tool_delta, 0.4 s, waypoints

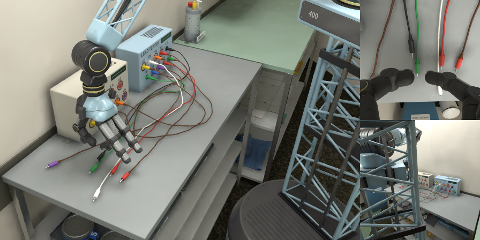R -219 719 872, 1 99 -13, 90 -6 -44, 16, tips 0 -21 157, 30 122 159, 0 18 160, -30 122 160. Base. Camera 790, 2 57 82, 100 -4 0

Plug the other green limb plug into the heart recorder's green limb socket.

R480499511499500485500t500500500i500503498m500500500r500503497 B500500500
